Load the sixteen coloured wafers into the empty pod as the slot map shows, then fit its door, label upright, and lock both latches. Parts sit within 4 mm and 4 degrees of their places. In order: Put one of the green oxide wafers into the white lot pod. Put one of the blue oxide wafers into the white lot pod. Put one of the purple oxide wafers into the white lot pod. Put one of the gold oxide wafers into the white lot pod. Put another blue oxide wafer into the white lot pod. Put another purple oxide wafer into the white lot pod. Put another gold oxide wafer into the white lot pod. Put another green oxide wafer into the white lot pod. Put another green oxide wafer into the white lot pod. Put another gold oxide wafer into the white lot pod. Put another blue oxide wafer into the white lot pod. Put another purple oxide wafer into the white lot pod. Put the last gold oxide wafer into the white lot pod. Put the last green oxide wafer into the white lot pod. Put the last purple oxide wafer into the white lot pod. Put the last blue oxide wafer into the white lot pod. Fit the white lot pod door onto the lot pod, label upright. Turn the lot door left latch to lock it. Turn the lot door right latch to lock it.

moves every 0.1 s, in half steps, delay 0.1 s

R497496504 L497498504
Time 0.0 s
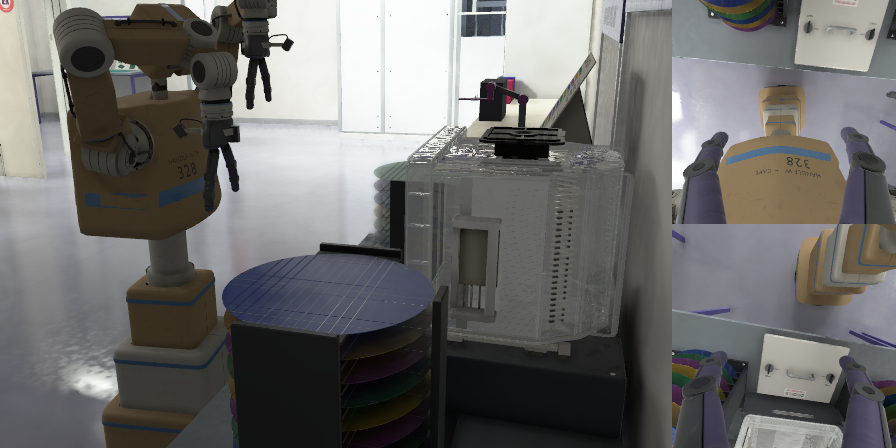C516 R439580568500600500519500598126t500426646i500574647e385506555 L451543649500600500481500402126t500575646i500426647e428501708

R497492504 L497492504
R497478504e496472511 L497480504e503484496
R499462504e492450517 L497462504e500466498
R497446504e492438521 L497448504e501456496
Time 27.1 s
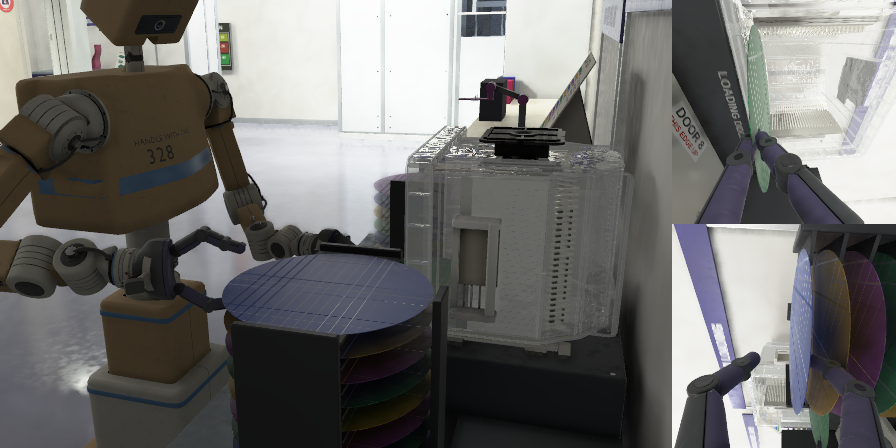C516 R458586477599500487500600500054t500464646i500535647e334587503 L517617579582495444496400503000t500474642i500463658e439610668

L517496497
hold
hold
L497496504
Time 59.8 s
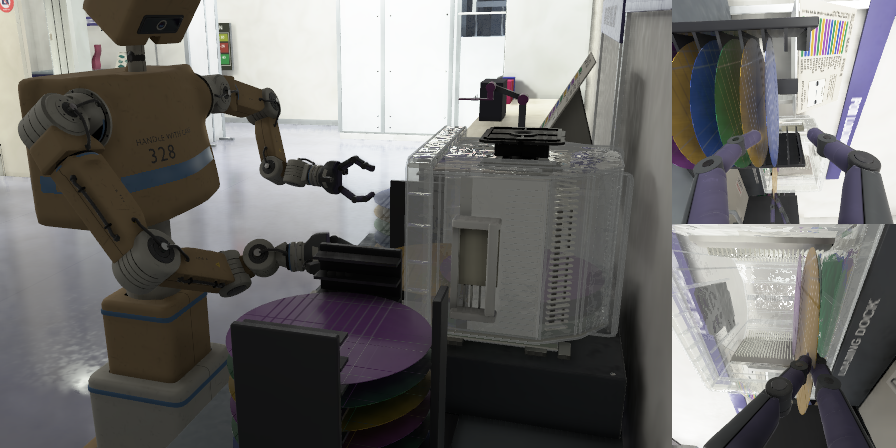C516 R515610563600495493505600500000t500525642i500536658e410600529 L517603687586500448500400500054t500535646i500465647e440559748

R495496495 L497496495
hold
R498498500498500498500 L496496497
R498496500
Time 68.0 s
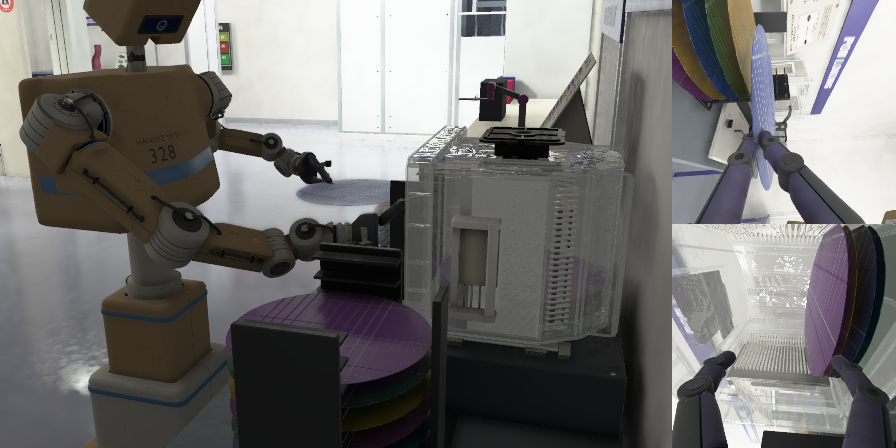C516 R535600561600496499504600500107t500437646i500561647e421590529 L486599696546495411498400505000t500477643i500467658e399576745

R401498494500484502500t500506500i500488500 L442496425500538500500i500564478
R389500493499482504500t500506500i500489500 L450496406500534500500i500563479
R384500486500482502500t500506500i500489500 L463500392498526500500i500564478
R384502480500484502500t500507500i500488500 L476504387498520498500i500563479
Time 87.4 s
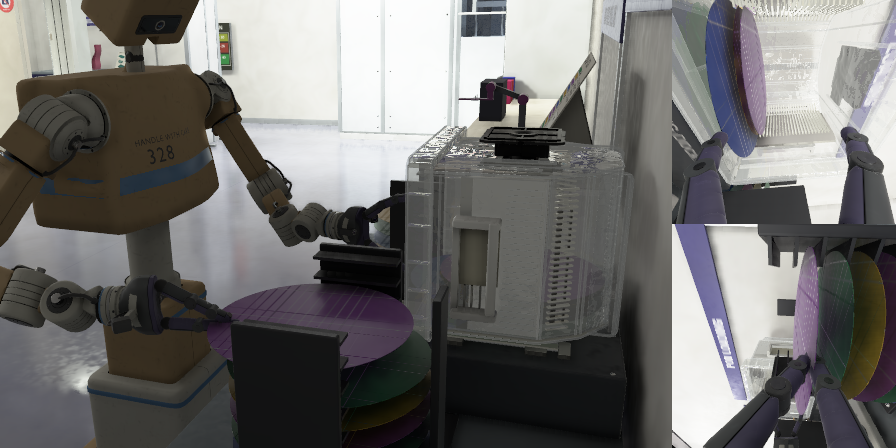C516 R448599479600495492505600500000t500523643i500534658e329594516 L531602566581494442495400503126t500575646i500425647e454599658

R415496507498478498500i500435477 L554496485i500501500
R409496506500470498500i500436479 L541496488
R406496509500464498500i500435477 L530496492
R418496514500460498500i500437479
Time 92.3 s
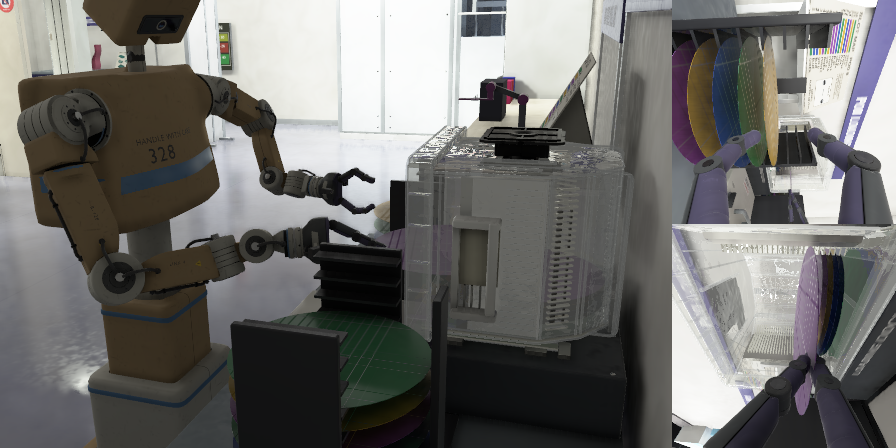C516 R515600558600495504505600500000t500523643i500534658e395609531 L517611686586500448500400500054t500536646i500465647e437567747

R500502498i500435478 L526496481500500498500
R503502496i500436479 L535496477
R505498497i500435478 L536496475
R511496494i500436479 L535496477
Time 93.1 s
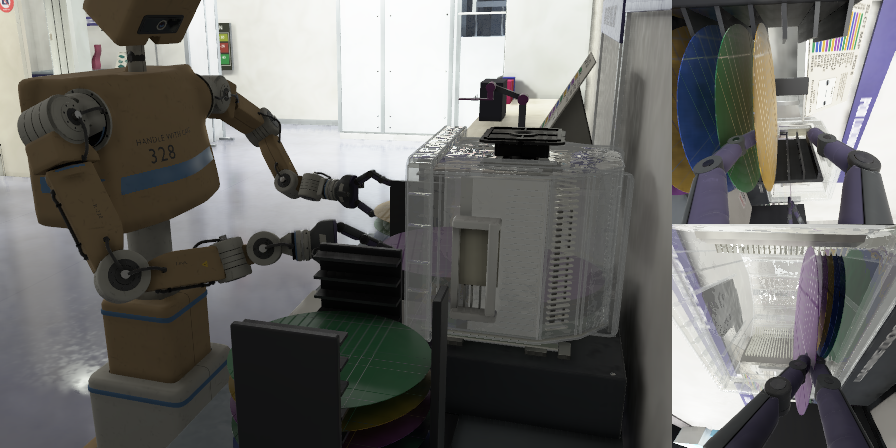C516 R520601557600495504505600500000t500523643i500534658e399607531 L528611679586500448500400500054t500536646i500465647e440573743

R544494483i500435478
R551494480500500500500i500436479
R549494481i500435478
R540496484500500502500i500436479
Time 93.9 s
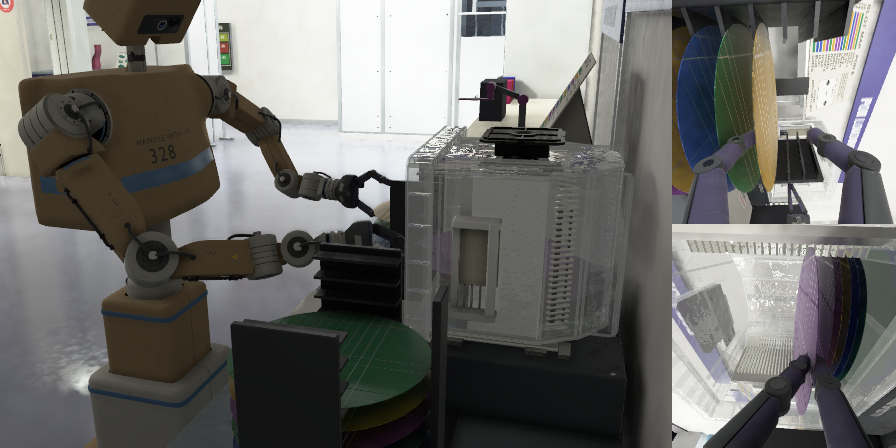C516 R535600552600496504504600500000t500524643i500534658e411600533 L528611679586500448500400500054t500536646i500465647e440573743

Ri500435478
Rt500511492i500481499
Rt500490505i500494500
Rt500458513i500515497
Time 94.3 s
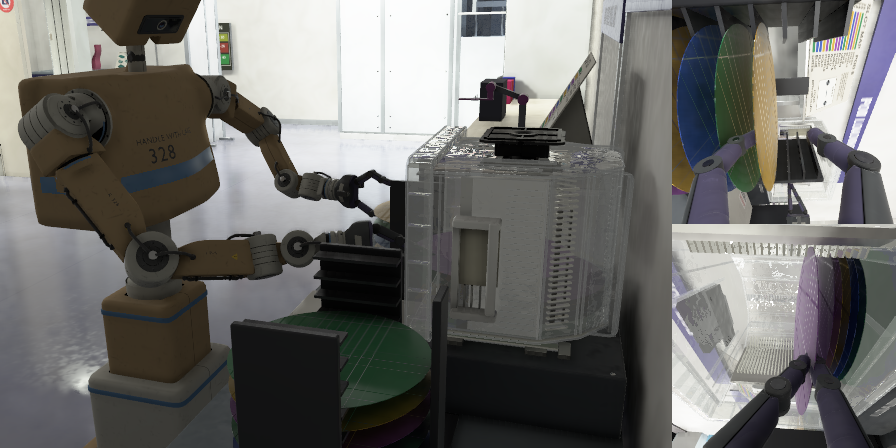C516 R535600552600496504504600500000t500522644i500535658e411600533 L528611679586500448500400500054t500536646i500465647e440573743

Rt500428510i500528494
Rt500421499i500535491
Ri500523493
Ri500517493
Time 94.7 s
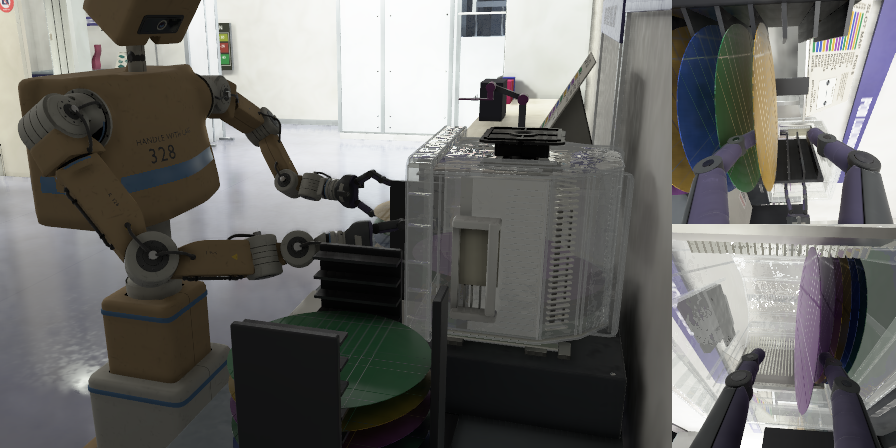C516 R535600552600496504504600500100t500444653i500561652e411600533 L528611679586500448500400500054t500536646i500465647e440573743

Rt500488495i500510496
hold
Rt500495498 Lt500498500
Lt500482503i500508502
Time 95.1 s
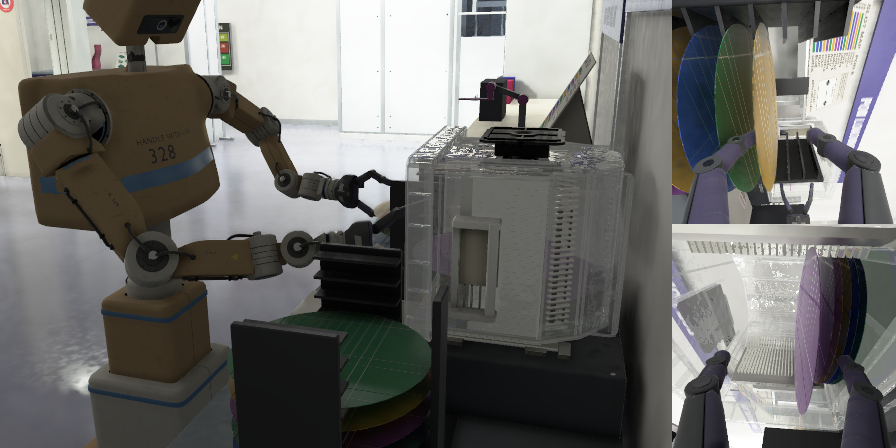C516 R535600552600496504504600500126t500426647i500573647e411600533 L528611679586500448500400500053t500535646i500465647e440573743

Lt500460502i500512507
Lt500443493i500519508
Lt500443481i500521506
Lt500464483i500517502
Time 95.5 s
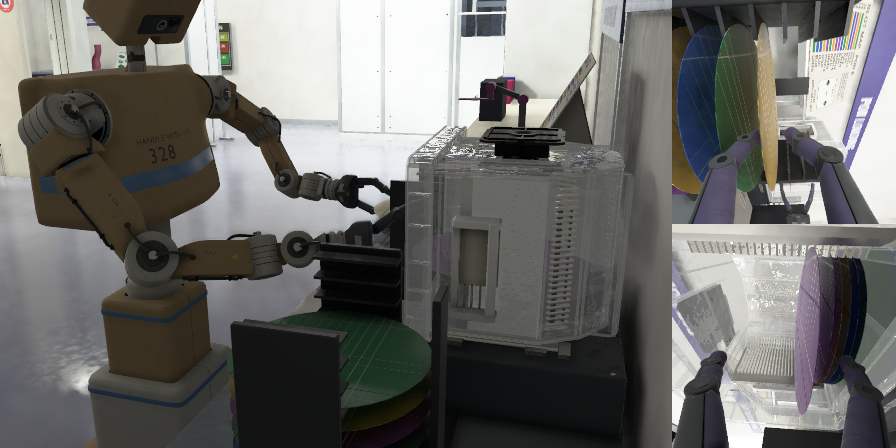C516 R535600552600496504504600500126t500425646i500573647e411600533 L528611679586500448500400500000t500484646i500471657e440573743

hold
Lt500480486i500524497
Lt500479485i500527497
R493496505 Lt500477483i500530496
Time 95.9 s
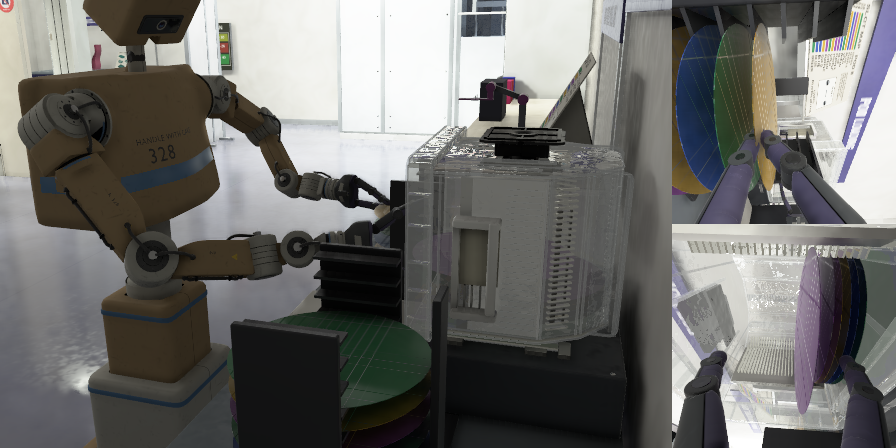C516 R535600552600496504504600500126t500425646i500573647e411600533 L528611679586500448500400500000t500480645i500468658e440573743

R483492521 Lt500475481
R470490539e489510504 Lt500473479i500536494
R460486555500498500500e487512505 Lt500471477i500538493
R458484557 Lt500470475i500541492
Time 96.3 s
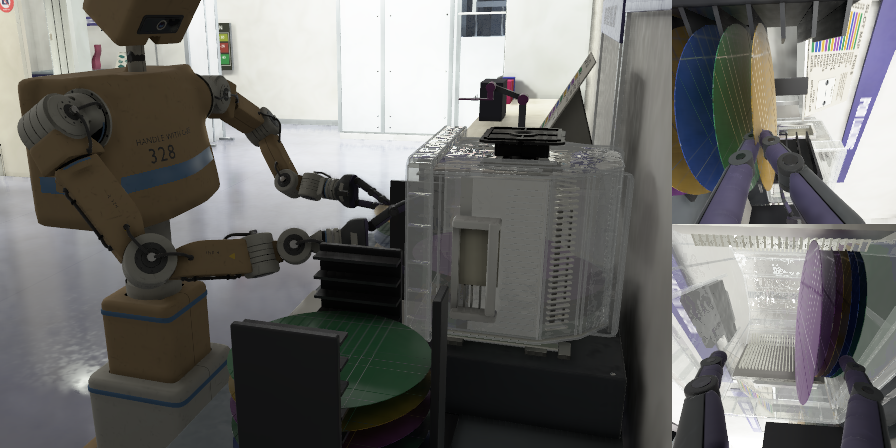C516 R531599557600496504504600500126t500425646i500573647e408602533 L528611679586499448499400500000t500478644i500467658e440573743

R466482546500498498500 Lt500469474i500544491
R477476532500498498500 L494498501t500469472i500548489
R489466516500498498500 L487488503498500498500i500550488
R497458505500496498500 L478480510497502495500t500468471i500553487
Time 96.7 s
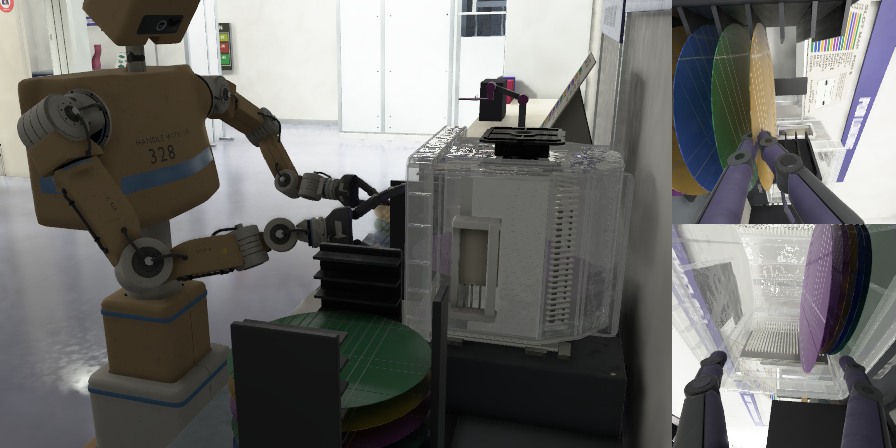C516 R526595566600496505504600500126t500425646i500573647e407604535 L528610679586499448499400500000t500477643i500466658e440573743

R505464497 L467478514497504493500t500468469i500556485
R514474491 L458480518497506495500t500467469i500559483
R532484484 L450486526498508498500t500467468i500562482
R545494481 L442492533498512498500t500467467i500564480
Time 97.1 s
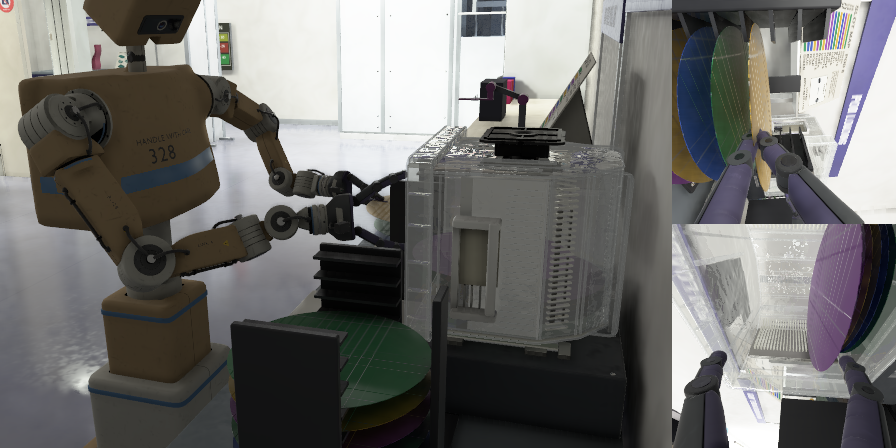C516 R528589565600495507505600500126t500425646i500573647e410601534 L521607683584496446496400502000t500476642i500464658e438567747

R553496478 L434496542498516498500t500467466i500565479
R551496480 L429496547498522498500t500466465
R540496484 L424496550498530498500i500566478
R525498489 L420496549499536496500t500465464
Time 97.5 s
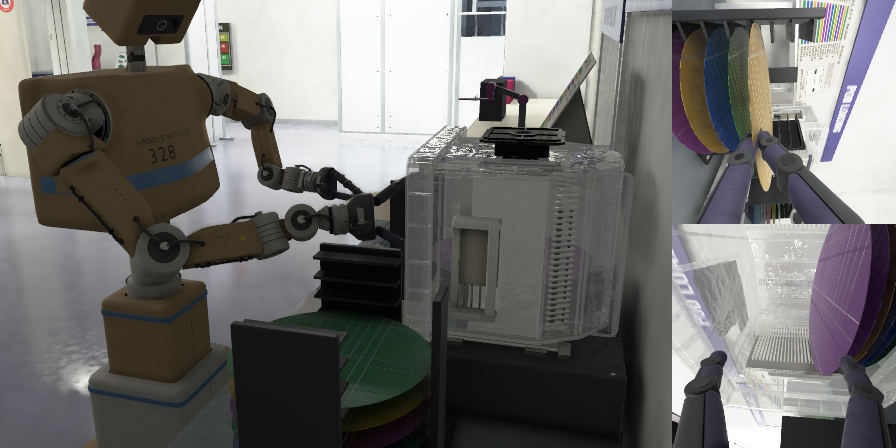C516 R539589562600495507505600500126t500425646i500574647e417596535 L508607691577496436497400503000t500476643i500465658e436560749

R509498494 L423496537498540498500t500465463
R495496497t500510500i500491500 L428496520498542498500
R474500497500498500500t500513500i500488500 L433496500498540498500t500465462e484518501
R452506496500496502500i500489499 L431498480498540498500t500464461e484516501
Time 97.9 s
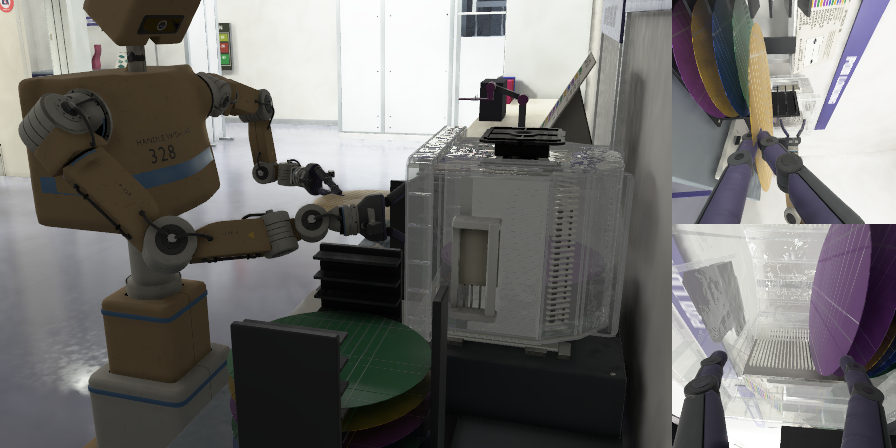C516 R541589561600495507505600500121t500431647i500568647e417596534 L493607698556496417498400504000t500476643i500465658e434559750

R425510497500494502500t500508499i500490499 L434496456498540498500e492504500
R405514497499494504500t500506500i500489500 L438494432498538498500e500494502
R391518496499492504500t500506500i500488500 L449492410498534498500e512482500
R387520493500492502500t500506500i500488500 L460490396500530500500
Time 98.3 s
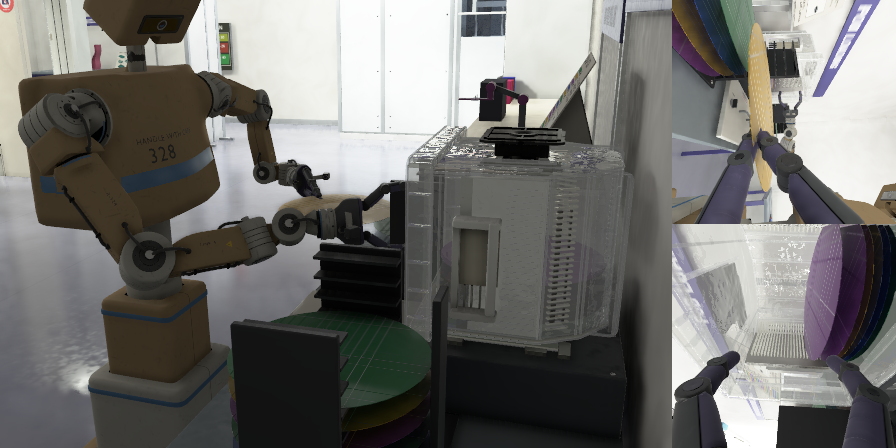C516 R525592561599498511502600500096t500442646i500554647e403603525 L480607688533495406498400505000t500476642i500465658e434557751

R387522485500492502500t500507500i500488500 L472488386500524500500
R387522475500492502500t500507500i500488500 L485488385500518498500
R391522463502490500500t500508500i500490500 L495490385500512498500
R395524454502490500500t500508500i500495500 L505490385502508500500
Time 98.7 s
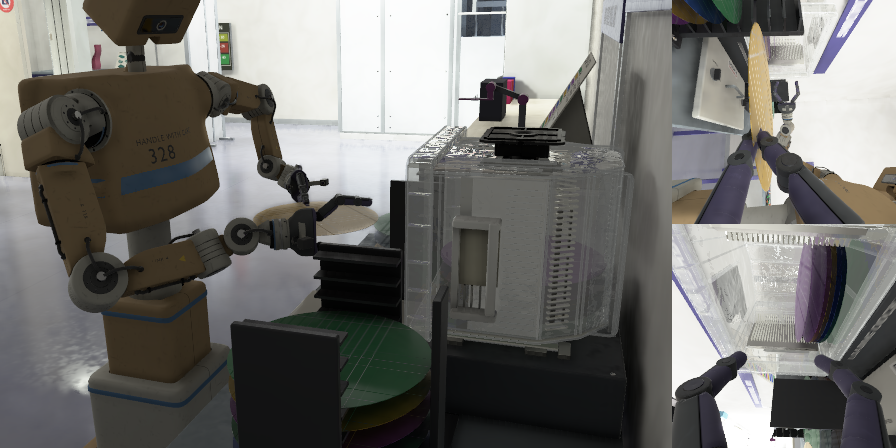C516 R502597557599500516500600500073t500451646i500540647e383605513 L475605665519494402499400506000t500476642i500465658e437558750

R399526444500492500500t500508500i500496500 L514492384502506500500
R403524437500492498500t500508500i500498500 L522494384502502498500
R404524431500494498500t500499500i500496500 L530496384502498498500
R409524428t500506499i500486498 L534496386502492500500
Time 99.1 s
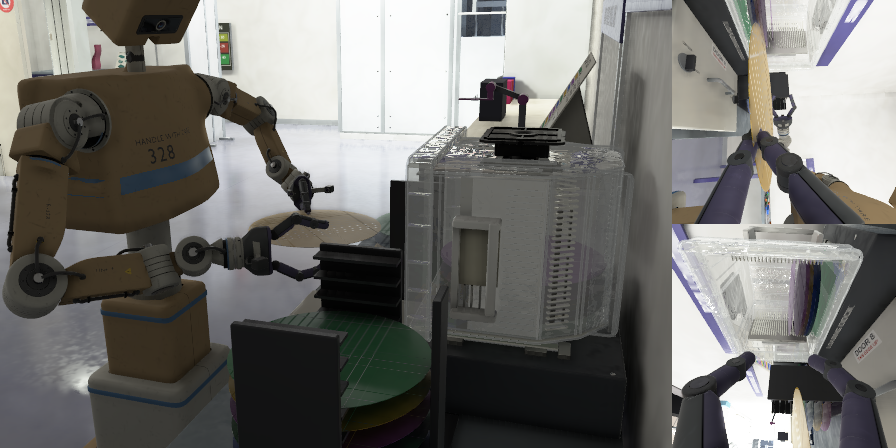C516 R480603544598500522500600500058t500460646i500535647e364597500 L479605639517494402499400506000t500476642i500465658e438572744

R412522423t500502500i500498500 L538494387502486500500
R417518419500504498500t500510499i500492499 L541492392502480498500
R422514412500508498500t500502500i500507501 L545492391502472498500e522580423
R427512409500512498500 L544494397500466500500e516578413
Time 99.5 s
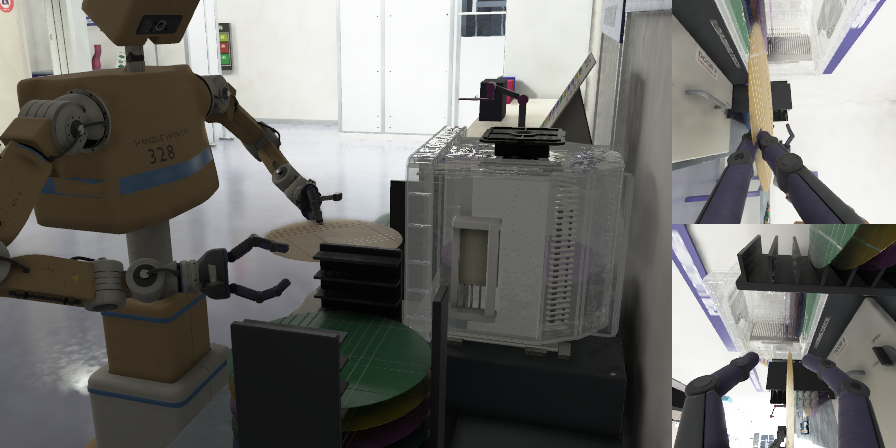C516 R465607530598500521500600500045t500466646i500528646e349583491 L487604619527494404498400505000t500476642i500465658e442589731

R434512405500514498500 L541494408500462500500
R436510403498518498500 L537496420500460500500
R441508402498518500500 L535496428500460500500
R444508403500520500500 L536494434500460500500
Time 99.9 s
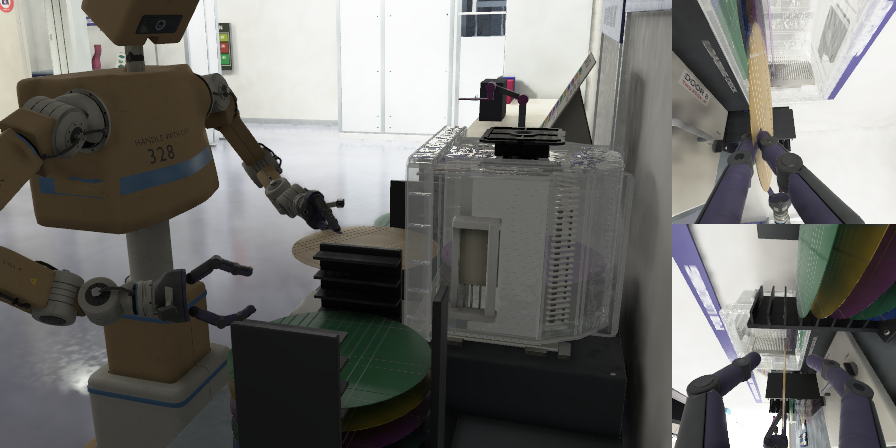C516 R451610508600500510500600500053t500465646i500534647e343572487 L497604600553494415497400505000t500476642i500465658e441604712

R457506403500520498500 L540490437500462500500
R472502408500520498500 L545490442500464500500
R490500412498522498500 L554490444500468500500
R499498424498520500500 L561492451500476500500
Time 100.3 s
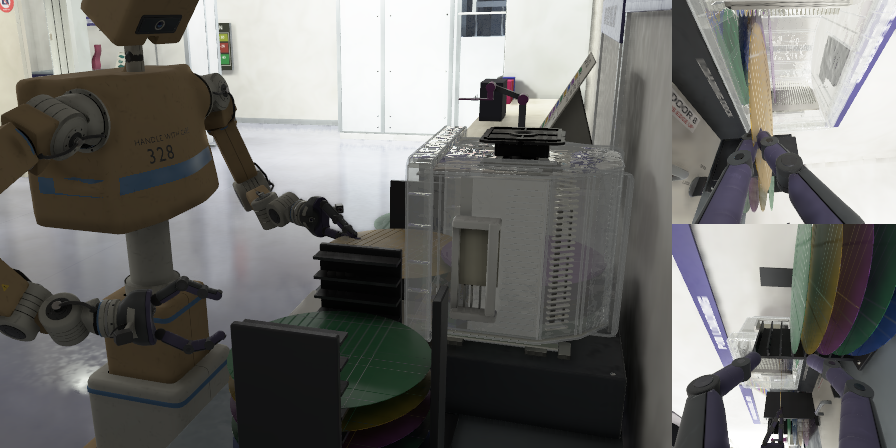C516 R445611488600500497500600500053t500465646i500534647e341568486 L507603588572495431496400503000t500476642i500465658e437612689

R504496440500516500500 L565492460500486500500e541488429
R504494460500512500500 L565492473e550480453
R502496482 L555494481500498500500e542482466
R499496496 L539494488e526486475
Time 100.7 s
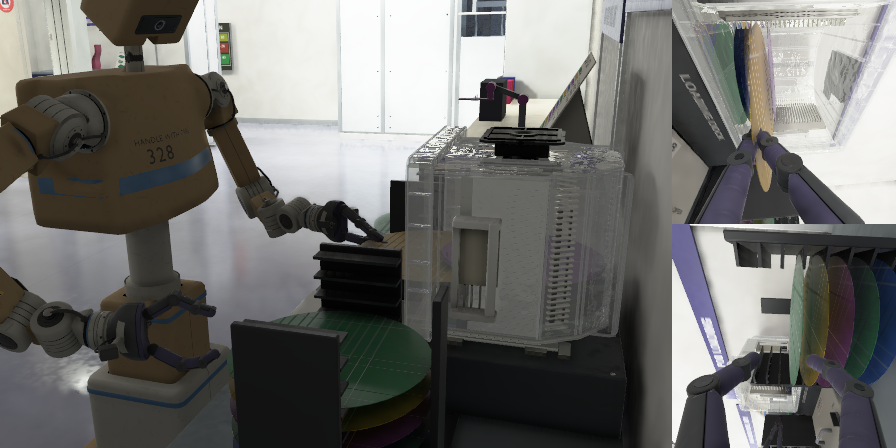C516 R446611479599500489500600500053t500465646i500534647e342568486 L519603582576495436496400503000t500476642i500465658e445609678

Le515492485
L504494501
hold
hold
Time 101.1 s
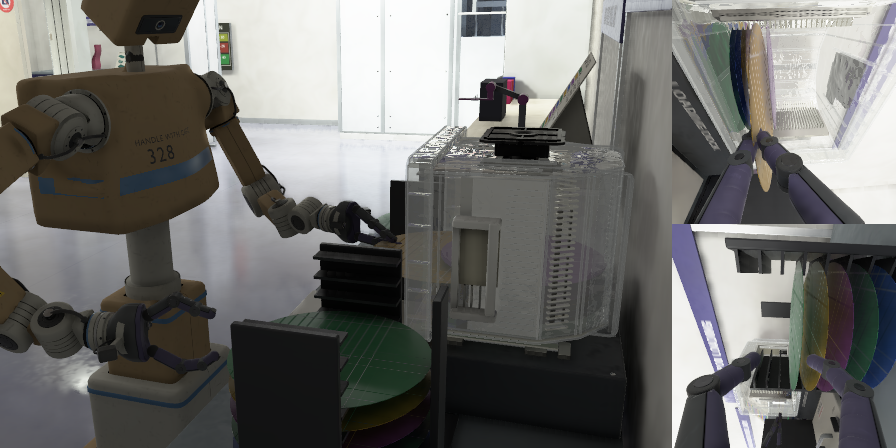C516 R446611479599500488500600500053t500465646i500534647e342568486 L523603580576495436496400503000t500476642i500465658e447608677

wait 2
R499496506 L499496504
L499496506
R499496506
L499498504
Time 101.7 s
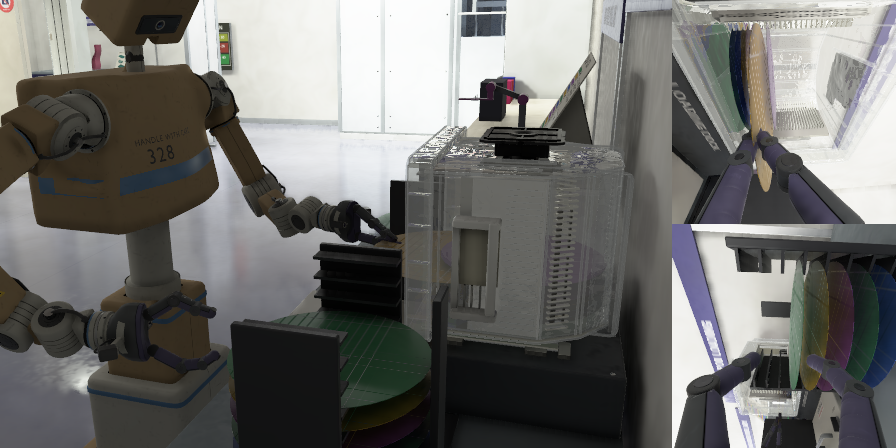C516 R446611479599500488500600500053t500465646i500534647e342568486 L523603581576495436496400503000t500476642i500465658e447608677

hold
hold
R508496502 L502494502
R522496501 L504492501
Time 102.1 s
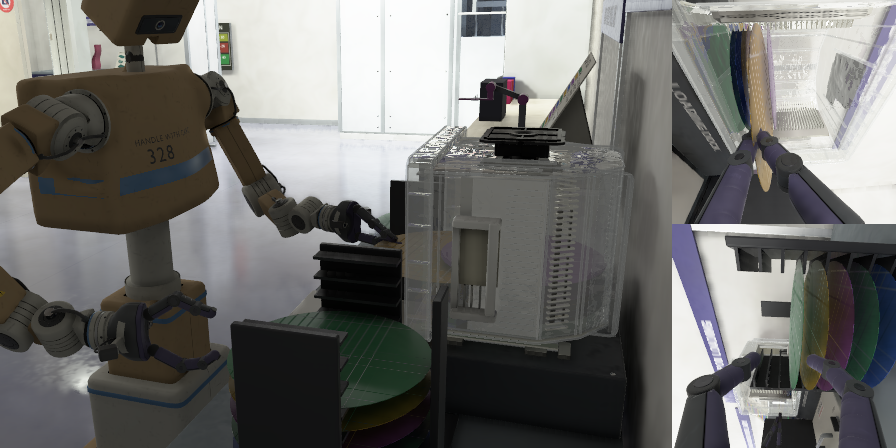C516 R446611479599500488500600500053t500465646i500534647e342569486 L523603581576495436496400503000t500476642i500465658e447608677

R537496499 L510492500
R546496497 L515494497
R544496497 L519496496
R539496498 L522496494
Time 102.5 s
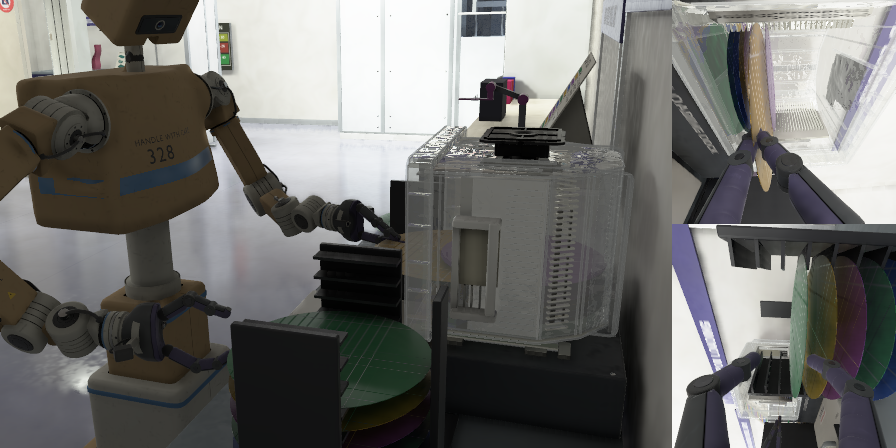C516 R454611478599500488500600500053t500465646i500534647e345573487 L525602580576495436496400503000t500476642i500465658e449607676

R527496499 L530496494
R514496503 L539498490498500498500
L548498485
L550498484
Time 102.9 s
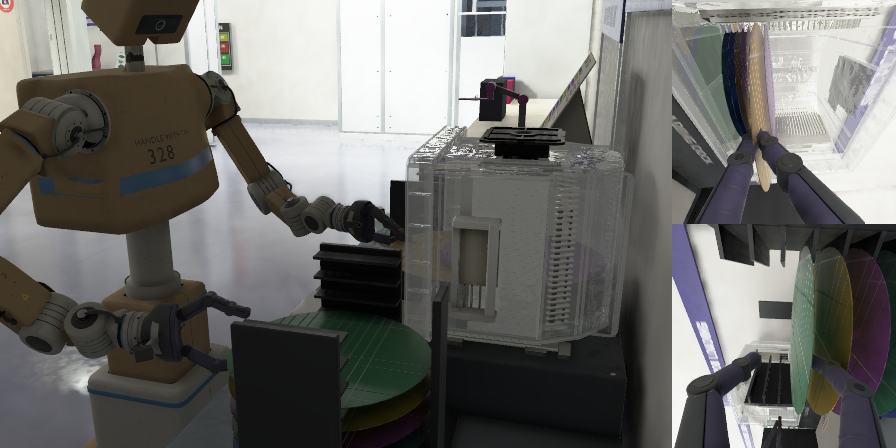C516 R459611478599500488500600500053t500465646i500534647e347575487 L533602577576494436495400503000t500476642i500465658e453604671

L548498487
R498496502i500501500 L538498492
L524496495
hold
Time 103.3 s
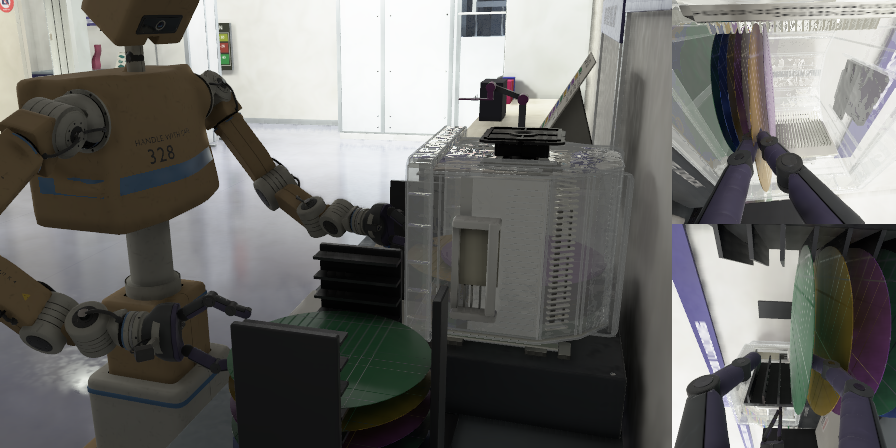C516 R459611478599500488500600500053t500465646i500534647e347575487 L542603574576494436495400503000t500476642i500465658e457600666

L500496502
Ri500502499
L499498504498498500500
L499496504
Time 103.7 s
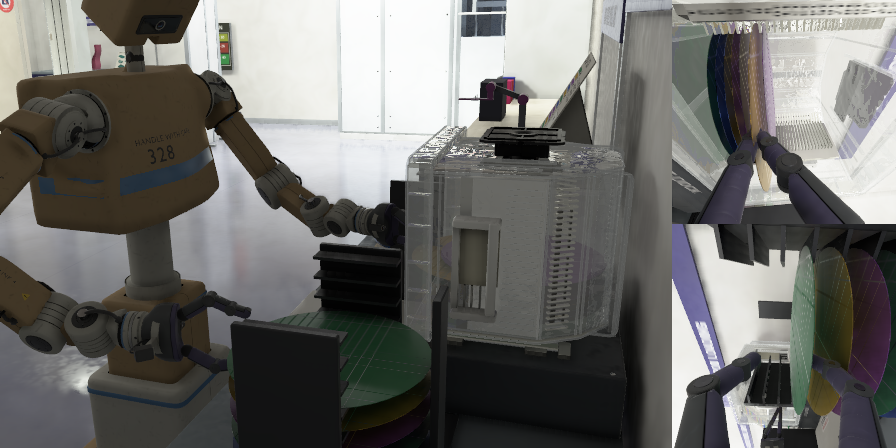C516 R459611478599500488500600500053t500465646i500535646e347575487 L543603574576495436495400503000t500476642i500465658e457599665

L497496504500500500500t500490493i500523498
Lt500506503i500512499
Ri500501501 Lt500539513i500491498
Lt500569511i500471494
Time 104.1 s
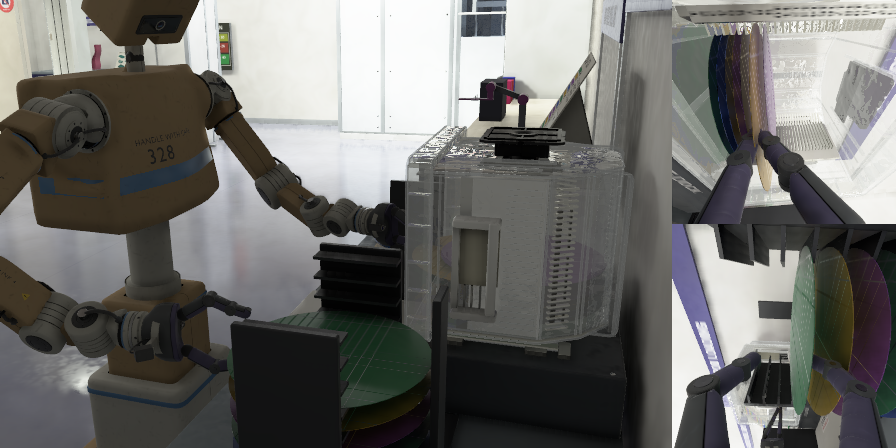C516 R459611478599500488500600500053t500465646i500535646e347575487 L543603574577495436496400503000t500482646i500467658e457599666

Lt500584499i500464492
Li500475493
Li500482493
Lt500511495
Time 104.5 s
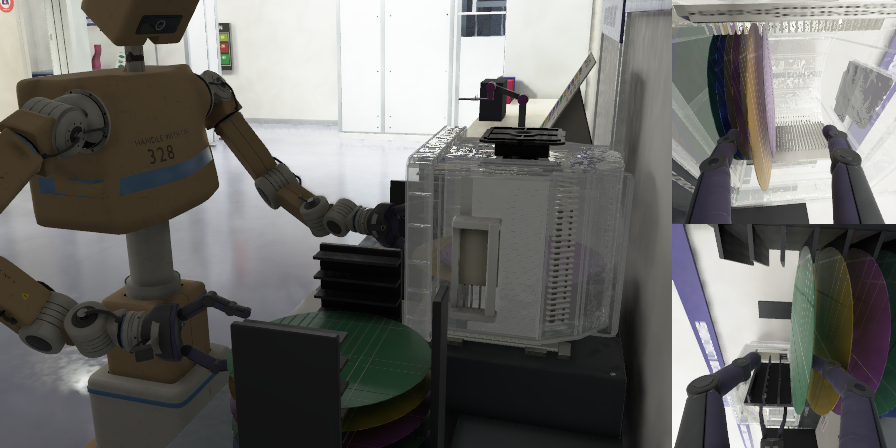C516 R459611478599500488500600500053t500465646i500535647e347575487 L543603574577495436496400503116t500568649i500435650e457599665

hold
Rt500501500i500499500
Rt500510503i500495501
Rt500533503i500493507
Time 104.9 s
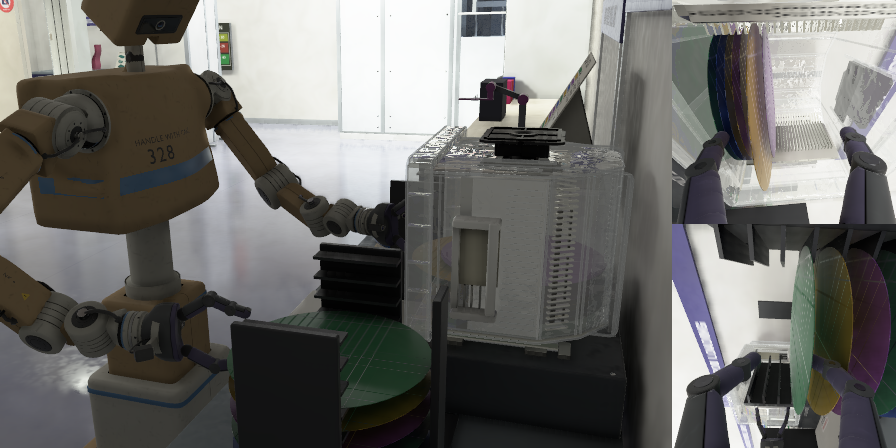C516 R459611478599500488500600500050t500467647i500534647e347575487 L543603574577495436496400503126t500574646i500426647e457599665

Rt500553496i500481508
Rt500563482i500477506
Ri500480502
hold
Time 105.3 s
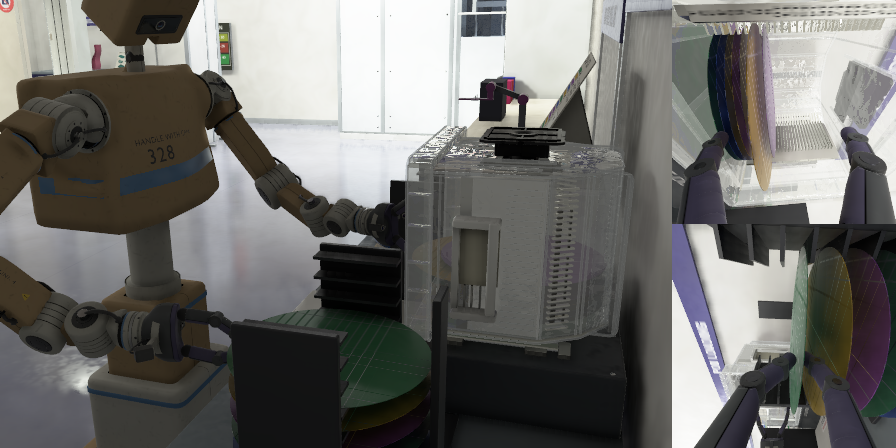C516 R459611478599500488500600500000t500518646i500530657e347575487 L543603574577495436496400503126t500575646i500426647e457599666

Rt500522485i500476498
Rt500521485i500473497
Rt500524481i500471497
Rt500525480i500467495 L500496502
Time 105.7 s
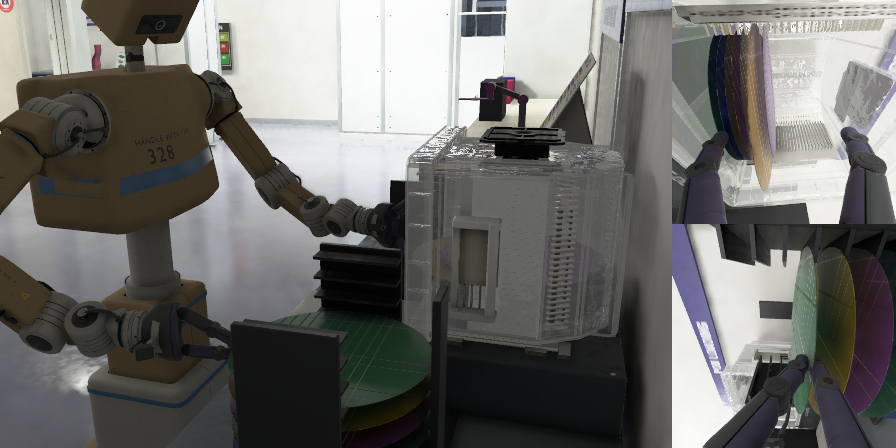C516 R459611478599499488501600500000t500522644i500534658e347575487 L543603574577495436496400503126t500575646i500426647e457599665

Rt500527478i500464494 L498496502
Rt500530474i500461493 L484494497
Rt500531473i500459492 L463492490
Rt500532471i500456491 L444488484
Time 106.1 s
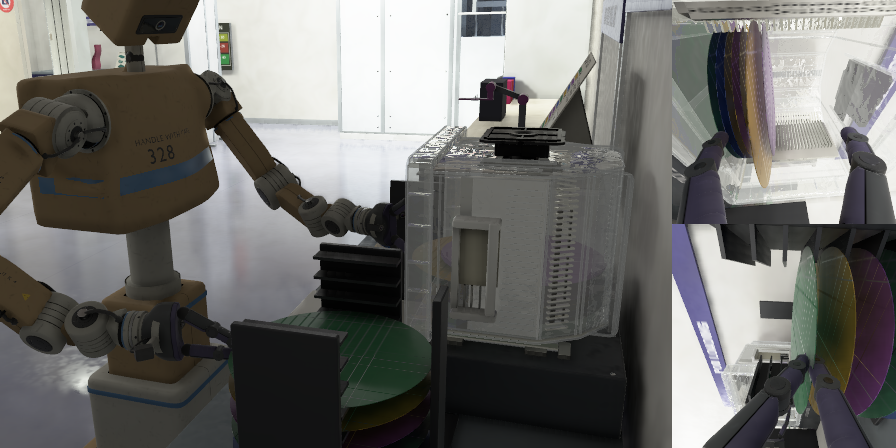C516 R459611478599499488501600500000t500522644i500533658e347575487 L540602573577495436496400503126t500575646i500426647e456600666

Rt500535467 L430486482500502500500e483514505
Ri500451488 L436482483e489508504
Rt500535466i500448487 L451482488498502500500e492506500
R491494504500500498500t500535466i500445486 L471472492498502500500e498502500
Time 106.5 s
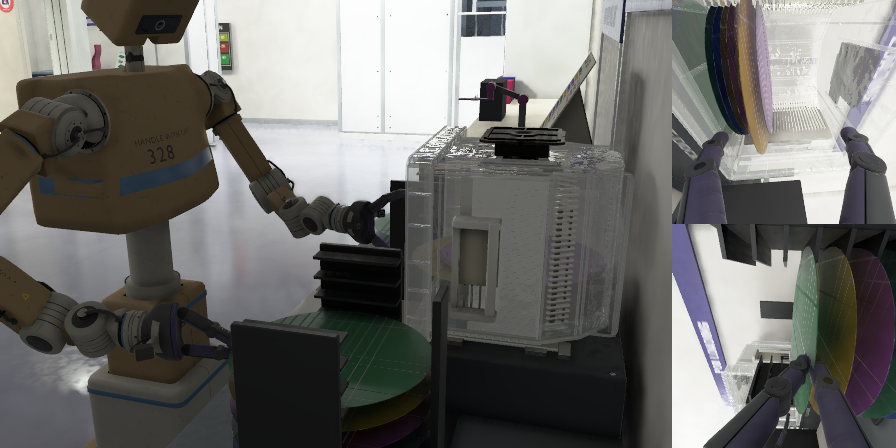C516 R459610478599499488501600500000t500523643i500533658e347575487 L527599569576495435496400503126t500575646i500426647e453603667

R482484507499500496500t500536465 L490462498500504500500e508496502
R469478510499498494500t500536464i500440482 L502460498e514490501
R461480512499496494500t500536464i500438481 L511466498
R449486510499492496500t500536463i500437480 L526480495
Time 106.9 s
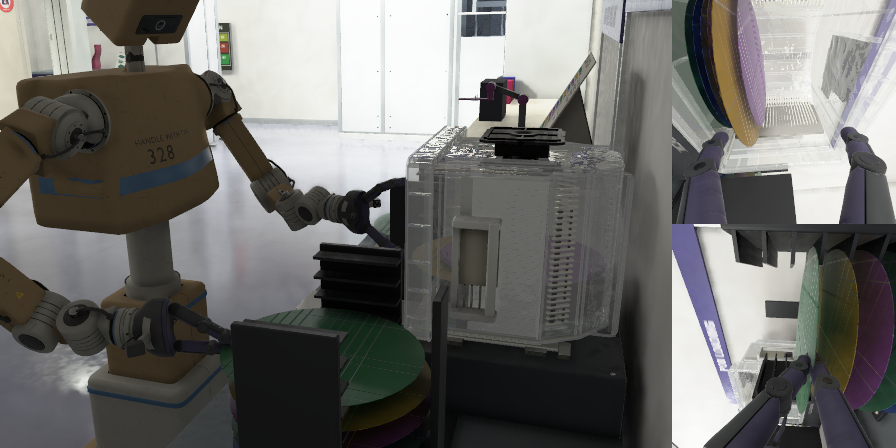C516 R452607479599495490505600500000t500524643i500535658e344572487 L528592568575495434496400503126t500575646i500426647e455602667

R441490510498490498500t500536462i500436480 L541488488
R429494508498486498500t500537461i500435479 L552496484
R417496507500480498500t500537460i500435478 L559496483
R411496506501472496500t500537459i500434478 L548498487
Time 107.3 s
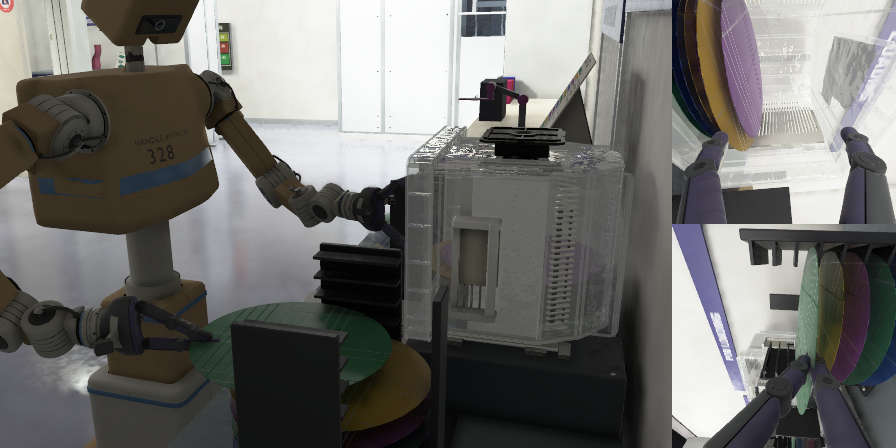C516 R437607480600496501504600500000t500524643i500535658e341563485 L539592564575494434496400504126t500575646i500426647e459596661

R407496507499466496500 L534496493
R413496515499462496500 L517496497
R426496523500462498500 Lt500497500i500504500
R439496537500460498500e478520516 L489500512500502500500t500488500i500512500
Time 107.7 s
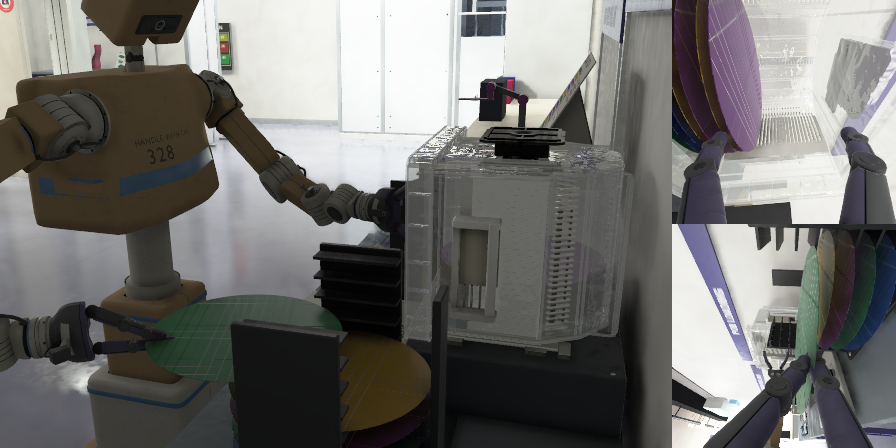C516 R422607483597495524504600501000t500524643i500535658e340560484 L542592563575495434496400503126t500574646i500426647e461593658

R451496549498460498500e478522516 L474506525t500488500i500512500
R466496566498460498500 L453512541502504502500t500490500i500511500
R483496584500460498500 L434516554502506502500t500493500i500511500
R504494599500462498500 L419520565502508502500t500495500i500511500
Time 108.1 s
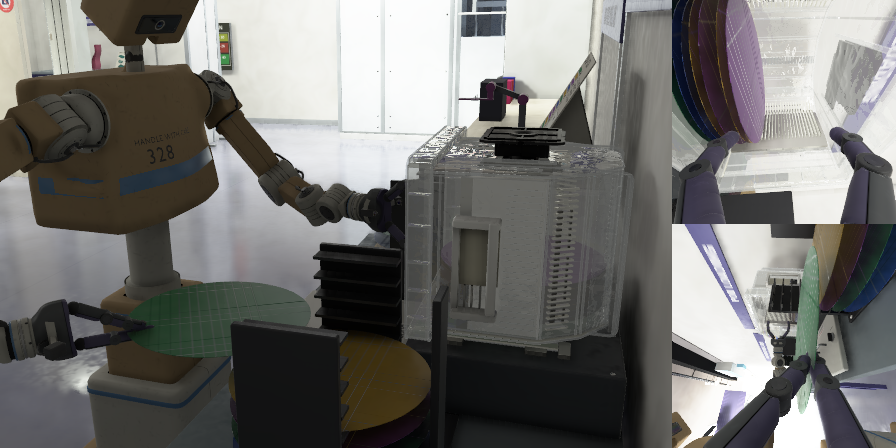C516 R415607499585495552504600503000t500524643i500535658e338560485 L532595571572497431498400502098t500558646i500444647e459599669

R525492607500468498500 L414524572502508502500t500495500i500511500
R541492607500476498500 L416526579502508502500t500494500i500511500
R554492605500480498500 L421530586502510502500t500493500i500511500
R566492597498484500500 L432530594502510500500t500492500i500511500
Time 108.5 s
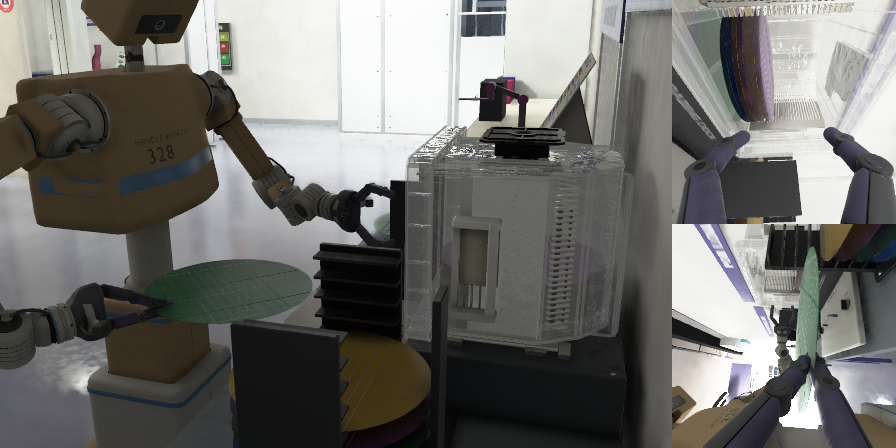C516 R423607517577494564505600504000t500524643i500535658e343557482 L517600585569500428500400501080t500552646i500456647e451605690

R573494591498488502500 L443530599500508500500t500492500i500505500
R579494584 L452532602500508500500t500492500i500505500
R584494579 L458532606498508500500t500492500i500504500
R589494573498500500500 L464532607498508498500t500492500
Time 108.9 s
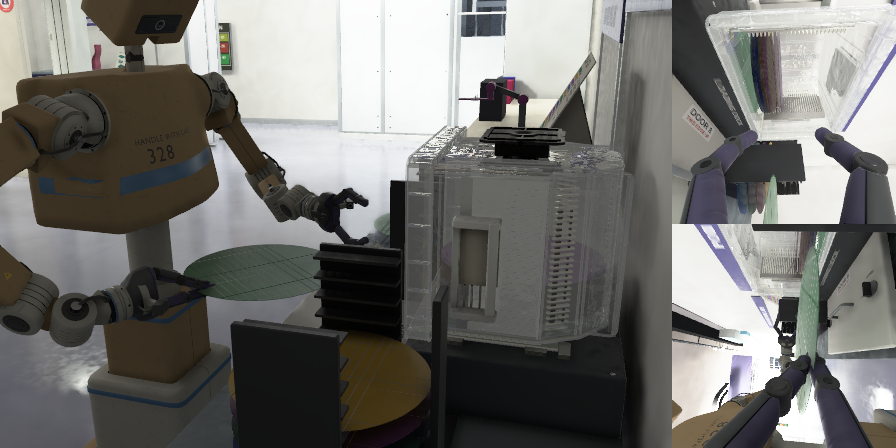C516 R441606536574494567504600504000t500524643i500535658e346566484 L506608608564500423500400500061t500541646i500463647e444602712

R594494570498504500500 L467532610t500496499i500508498
R598494567498510502500 L475530613t500498500i500501500
R599494563500516502500 L480526614500498500500t500498500
R595492556500522500500 L490522616500494500500
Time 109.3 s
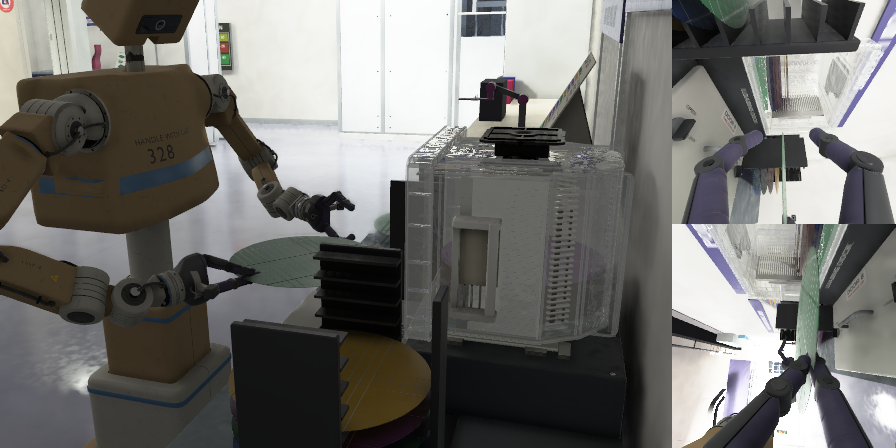C516 R458606548578494563505600504000t500524643i500535658e354583490 L501613627564501423500400499054t500537646i500466647e437592730

R586494548498526500500 L496518618498490500500i500499500
R568494538498524502500 L502516619498486498500
R548496526500520502500 L506514618498484498500
R525496515500512500500 L511512615498482500500
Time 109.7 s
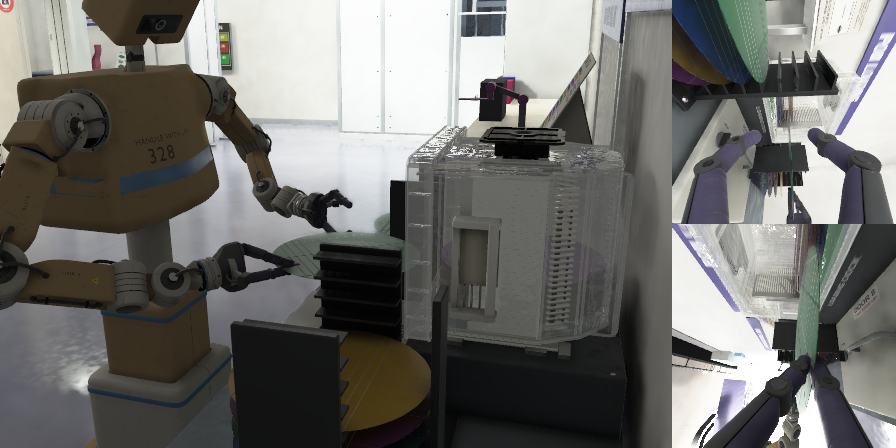C516 R473606555586495550504600502000t500524643i500535658e361595498 L502617651570500428500400500054t500536646i500465647e432582740

L513512613500482500500
L521508606500480498500
L530506600500480498500
L541504586498478498500
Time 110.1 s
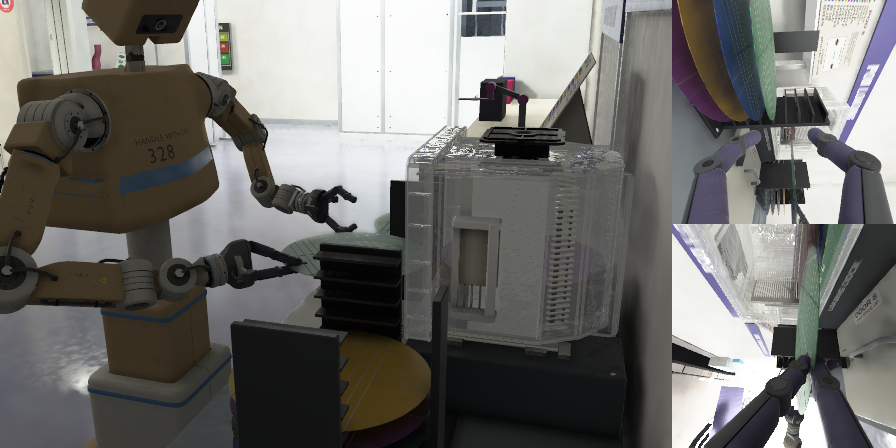C516 R474605556587495548504600502000t500524643i500535658e362596500 L506619673578500437500400500054t500536646i500465647e430576745

L548500573498478500500
L546498554500482500500
L538496543500486500500
L522498523500490500500
